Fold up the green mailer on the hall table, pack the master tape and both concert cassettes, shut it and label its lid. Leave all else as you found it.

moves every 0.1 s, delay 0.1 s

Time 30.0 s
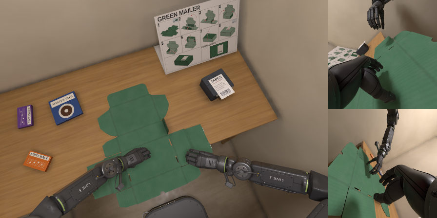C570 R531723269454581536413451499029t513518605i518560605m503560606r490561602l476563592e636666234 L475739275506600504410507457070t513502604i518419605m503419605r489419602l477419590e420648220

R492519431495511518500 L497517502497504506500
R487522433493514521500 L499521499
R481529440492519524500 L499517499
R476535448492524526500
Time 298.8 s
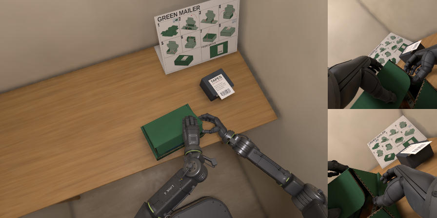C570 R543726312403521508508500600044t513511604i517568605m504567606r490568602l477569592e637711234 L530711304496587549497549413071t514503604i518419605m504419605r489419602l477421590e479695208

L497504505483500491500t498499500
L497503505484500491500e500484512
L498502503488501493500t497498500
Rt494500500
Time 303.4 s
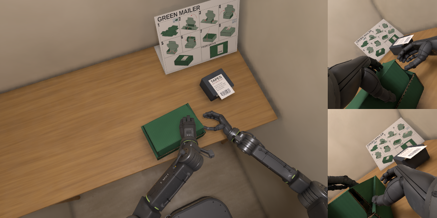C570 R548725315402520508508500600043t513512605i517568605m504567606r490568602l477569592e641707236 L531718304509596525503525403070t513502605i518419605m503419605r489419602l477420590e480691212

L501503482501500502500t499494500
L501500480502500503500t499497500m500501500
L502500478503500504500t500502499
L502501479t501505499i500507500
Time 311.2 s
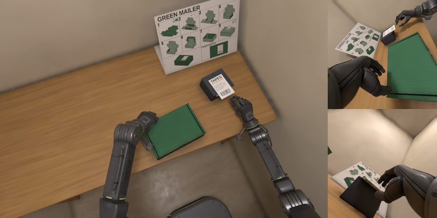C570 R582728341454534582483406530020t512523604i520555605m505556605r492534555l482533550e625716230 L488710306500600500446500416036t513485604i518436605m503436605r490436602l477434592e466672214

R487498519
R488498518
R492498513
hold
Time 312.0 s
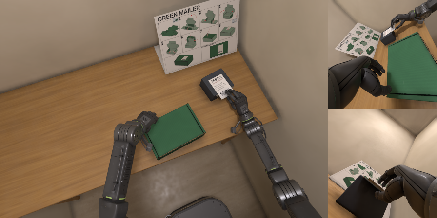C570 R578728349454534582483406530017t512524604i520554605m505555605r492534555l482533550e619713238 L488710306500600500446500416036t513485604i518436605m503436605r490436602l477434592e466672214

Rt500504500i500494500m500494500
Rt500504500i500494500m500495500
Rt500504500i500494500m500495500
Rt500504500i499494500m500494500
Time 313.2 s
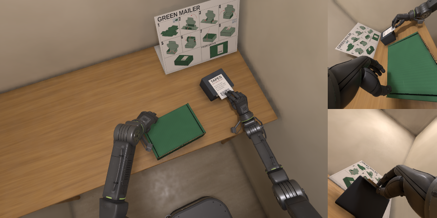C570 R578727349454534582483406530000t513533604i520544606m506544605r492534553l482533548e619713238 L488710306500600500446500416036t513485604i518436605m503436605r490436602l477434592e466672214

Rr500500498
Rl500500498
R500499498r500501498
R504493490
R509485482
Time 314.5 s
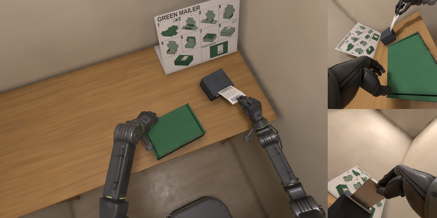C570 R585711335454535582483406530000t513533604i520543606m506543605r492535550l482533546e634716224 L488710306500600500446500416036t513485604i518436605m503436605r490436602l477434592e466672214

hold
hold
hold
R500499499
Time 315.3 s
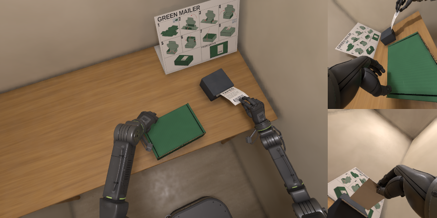C570 R586709334454534582483406530000t513533604i520543606m506543605r492535550l482533546e638715222 L488710306500600500446500416036t513485604i518436605m503436605r490436602l477434592e466672214

Re517489509
Re519487510
Re520485512
Re521483514
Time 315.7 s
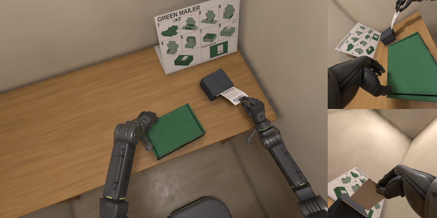C570 R586709334454534582483406530000t513533604i520543606m506543605r492535550l482533546e642713224 L488710306500600500446500416036t513485604i518436605m503436605r490436602l477434592e466672214

Re522480516
R500499499e523476518
R500499499e524472521
R491496492e516481514
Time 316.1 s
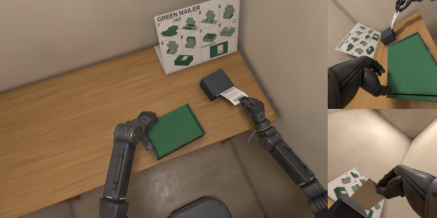C570 R586709334454534582483406529000t513533604i520543606m506543605r492535550l482533546e649707228 L488710306500600500446500416036t513485604i518436605m503436605r490436602l477434592e466672214

R475490481e499502499
R459488471e479523483
R447488465500501500500e460538472
R442490463e446543467
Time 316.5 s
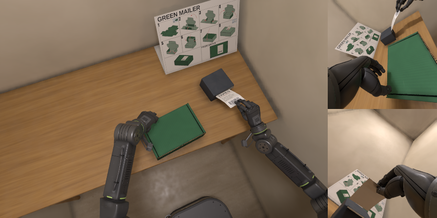C570 R578707329454534582483406530000t513533604i520543606m506543605r492535550l482533546e651705229 L488710306500600500446500416036t513485604i518436605m503436605r490436602l477434592e466672214

R441492464500501500500t499504499l500501499e436542464
R441494465500501500500e429537462
R441494465501502500500e432527465
R439495466e446516478
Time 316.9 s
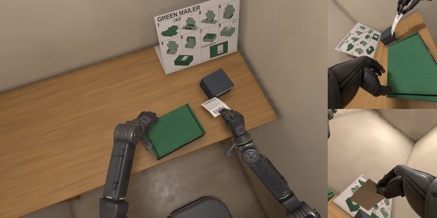C570 R557705316456535583484406531000t512533604i520543606m506543605r492535550l482534545e626721215 L488710306500600500446500416036t513485604i518436605m503436605r490436602l477434592e466672214

R438497468e465506495
R437500471e478500512
R437504474e483497524
R437507476e482495530
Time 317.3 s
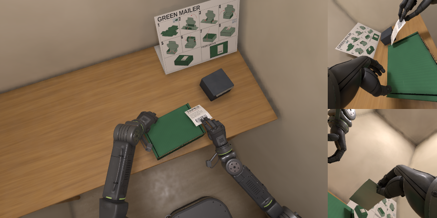C570 R540704308457534584484406530000t512533604i520543606m506543605r492535550l482534545e618723213 L488710306500600500446500416036t513485604i518436605m503436605r490436602l477434592e466672214

R437508477e478493534
R449507481e479492528
R468504487e486494519
hold
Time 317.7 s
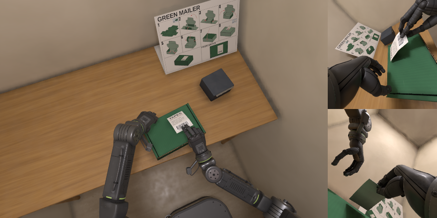C570 R520707302457534584484406530000t512533604i520543606m506543605r492535550l482534545e610720224 L488710306500600500446500416036t513485604i518436605m503436605r490436602l477434592e466672214

Rt501505498
hold
hold
hold
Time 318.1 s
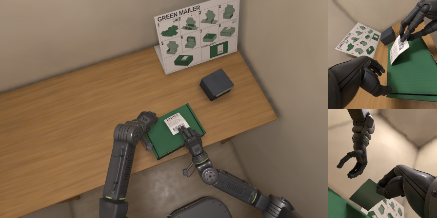C570 R519707301457534584484406530000t513533604i520543606m506543605r492535550l482534545e610720224 L488710306500600500446500416036t513485604i518436605m503436605r490436602l477434592e466672214

hold
hold
R502500500
hold
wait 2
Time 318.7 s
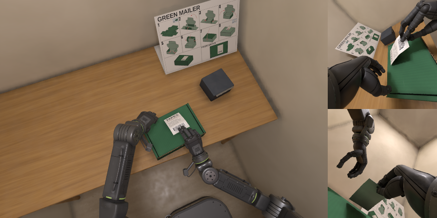C570 R520707301457534583484406530000t513533604i520543606m506543605r492535550l482534545e610720224 L488710306500600500446500416036t513485604i518436605m503436605r490436602l477434592e466672214

R501501499
R501507498
R502513497
R503518495
R504520493 L503500500
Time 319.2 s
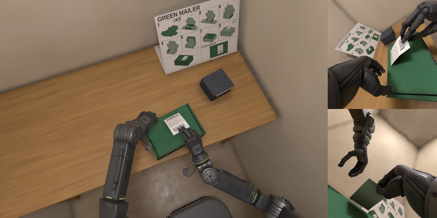C570 R520709301457534584484406530000t513533604i520543606m506543605r492535550l482534545e611720224 L488710306500600500446500416036t513485604i518436605m503436605r490436602l477434592e466672214

R505521492 L513503504
R504522491 L525507508
R504521492 L536510511
R504520493 L540511512
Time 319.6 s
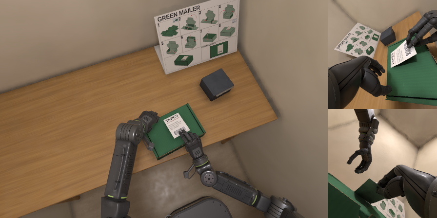C570 R521717298457534584484406530000t513533604i520543606m506543605r492535550l482534545e613721223 L492711308500600500446500416036t513485604i518436605m503436605r490436602l477434592e470672216

R503514495 L541512513
R502508496 L541513513
R501503498 L541516512
L538518511
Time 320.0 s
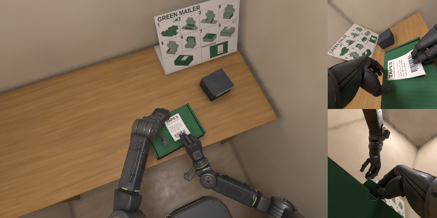C570 R522721297457534584484406530000t513533604i520543606m506543605r492535550l482534545e613721223 L505716312500600500446500416036t513485604i518436605m503436605r490436602l477434592e478674221

L528519507
L516519503
L506517500
L502514499
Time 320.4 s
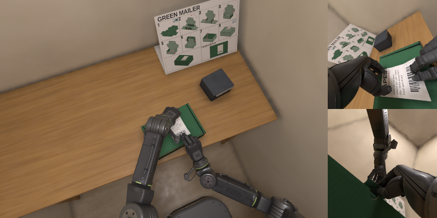C570 R522721297457534583484406530000t513533604i520543606m506543605r492535550l482534545e613721223 L513722315500600500446500416036t513485604i518436605m503436605r490436602l477434592e484676223

L500509499
hold
hold
hold
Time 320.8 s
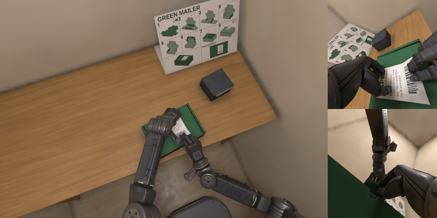C570 R522721297457534583484406530000t513533604i520543606m506543604r492535550l482534545e613721223 L513724315500600500446500416036t513485604i518436605m503437605r490436602l477434592e485676223

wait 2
Lm500499501
hold
Lt500499501
Li500500501
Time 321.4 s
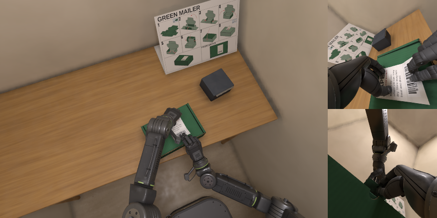C570 R522721297457534583484406530000t513533604i520543606m506543604r492535550l482534545e613721223 L513724315500600500446500416036t513485604i518436605m503437605r490436602l477434592e485676223

Lm500498501
hold
hold
R501497499t500504499i500498499 Li500500499
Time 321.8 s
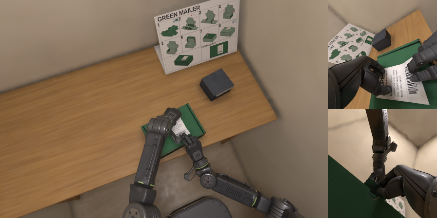C570 R522721297457534583484406530000t513533604i520543606m506543604r492535550l482534545e613721223 L513724315500600500446500416036t513485605i518436606m503437605r490436602l477434592e485676223

R501495499t500501500i500499500m500499500 Lm500498501
R501493499t500499500i500501500m500501500
R501492499m500502500 Lt500499499
R500492499t500499499i499503500m500503500
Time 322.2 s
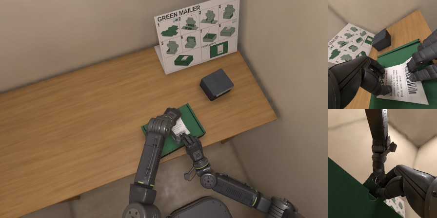C570 R522720297457534583484406530000t513530605i520543606m505543604r492535550l482534545e613721223 L513724315500600500446500416036t513485605i518437605m503437605r490436602l477434592e485676223

R500493498t500500499i500504501m500503500
R501494498t500498499i499508500m500506500r500500501l500500501 Lm500497501
R501496498t500495499i500512501m500509501r500499502l500500502
Rt500496499i500509500r500498503l500500503
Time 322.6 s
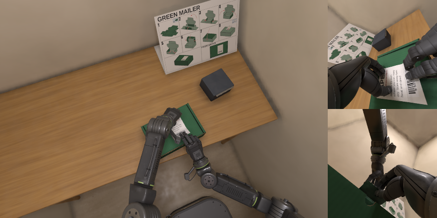C570 R522718297457534583484406530012t513523605i519548606m506548604r492535550l482534545e613721222 L513724315500600501446501416036t513486604i518436605m504437605r490436602l477434592e485676223

R501499498t499498499i501504500r500498503
R502499495i501500499r500500502 Lt499499500
R504498491r500500502l500500501
R506498488r500501502l500499502 Lm499497502
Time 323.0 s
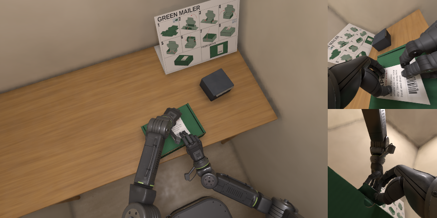C570 R522718297457534584484406530023t513518605i520555606m506554605r492533553l482534548e613721222 L513724315500600501446501416036t513485604i518436605m504437605r490436602l477434592e485676223

R507497486t500504499e509501493 Lt499498501
R507497486t500505499e509501494 Lm499495502
R507497486e509501494 Li500499501
R505498489t500506499 Lm499494502
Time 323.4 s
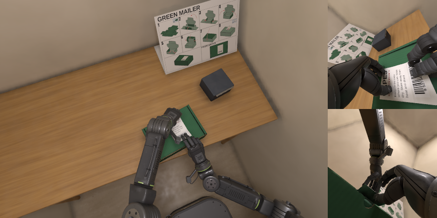C570 R524718293457534584484406530024t512518605i520555605m506554605r492534555l482533550e616721220 L513724315500600501446501416035t513485605i518437605m503437605r490436602l477434592e485676223

Rt500507499 Lm500496501
Rt501507498
R501499497499500500500 Lt498499499
Rt500501500
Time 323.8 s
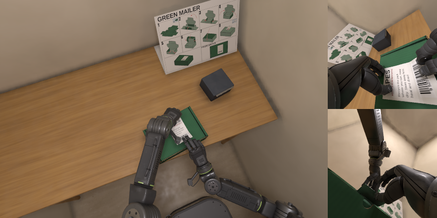C570 R525717292457534584484406530019t512522604i520555605m506554605r492534555l482533550e617721219 L513724315500600501446501416036t513484605i518436606m503436605r490436602l477434592e485676223

Rt500500501 Lt498500499
R500500500 Lt500501500i499501500
Rt500500501 Lm500497501
R501499498
R501499497 Lt501501500
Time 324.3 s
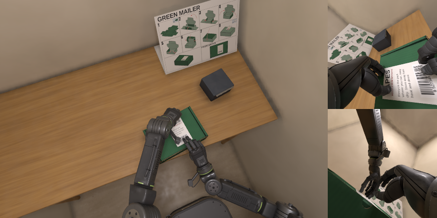C570 R525717291457534583484406531018t513524604i520555605m506554605r492534555l482533550e617722218 L514724315501600501446501416035t512484604i518436605m503436605r490436602l477434592e485676223

R502498496
R502498496
R502497496 Lm500497501
R502498497
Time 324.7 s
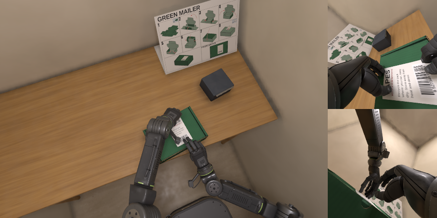C570 R525717290457535583484406531018t513524605i520555605m506554605r492534555l482533550e618722217 L514724315501600501446501416036t512485604i518437605m503436605r490436602l477434592e485676223

hold
R501499499
Lm500498501
Li499500500
hold
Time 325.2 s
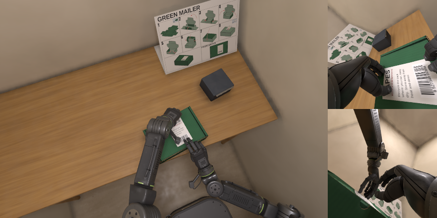C570 R526716290457534583484406531018t513524605i520555605m506554605r492534555l482533550e618722217 L514724315501600501446501416036t512485604i518437605m503436605r490436602l477434592e485676223

Lm501498501
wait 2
Lt501500501
R499500500
Li500499499
hold
Lt500501500i501500500
R500500499
Lm499498501
Lm499498500
R510498499t500495500i500505500m500505500 L501501496
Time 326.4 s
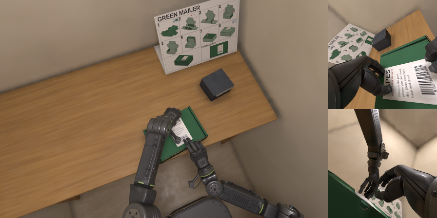C570 R526716289457534583484406531018t513524605i520555605m506554605r492534555l482533550e618722217 L513724315500600501446501416036t513485605i518436605m503436605r490436602l477434592e485676223

R527494497t500489500i500511500m500511500 L503496491500499500500
R545490496500499500500t500485500i500515500m500516500 L508493485t500501499e483502491
R555487494t500483500i500517500m500517500 L513493477500499500500
R559485493t500482500i500518500m500518500 L515495473500499500500m500501500
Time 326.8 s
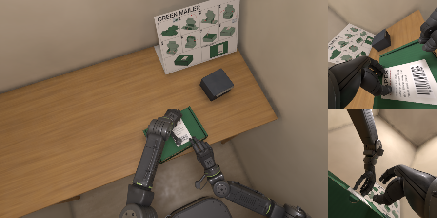C570 R536714289456535583484406531048t513509605i520570606m506570606r492534555l482533550e629720215 L515722312500600501447501415037t513485604i518436605m503434605r490436602l477434592e481677221

R560485493501499500500t500482499i500515500m500518500e559478496 L516501471m500502500
R550488494501499500500t500486498i500513498m500514499 L512505477500499499500t500500501
R532492496m500508499 L508508485
Ri500504499 L504508492
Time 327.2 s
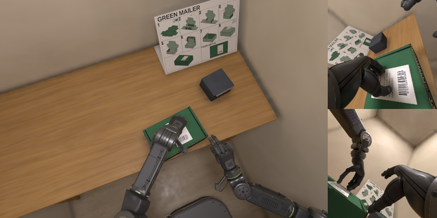C570 R552711287455535582483406530081t512492604i520587605m506588605r492534555l482533550e643715213 L519723305500600501448501415037t513486604i518436605m503436605r490436602l477434592e476679217

L501505497
L500503498499500500500
Lm501500500
hold
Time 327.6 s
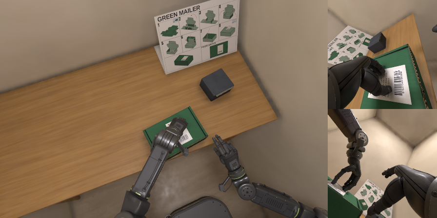C570 R554710287455534582483406530081t512490603i520589604m506590605r492534555l482533550e647713213 L520724304500600501448501415036t513485605i518436605m503436605r490436602l477434592e476681216

hold
L501500495t500500499
L504494490m500500501
L508493483
L512495477
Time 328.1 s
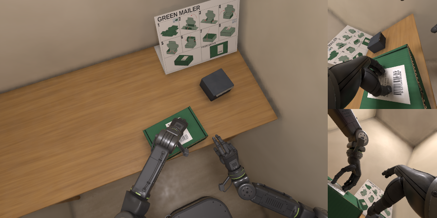C570 R554710287455534582483406530081t512490603i520589604m506590605r492534555l482533550e646713213 L520724302500600500448500415036t512485604i518436605m504436605r490436602l477434592e475681216

L512501477t500500501
L508506484500500500500
L504507492
hold
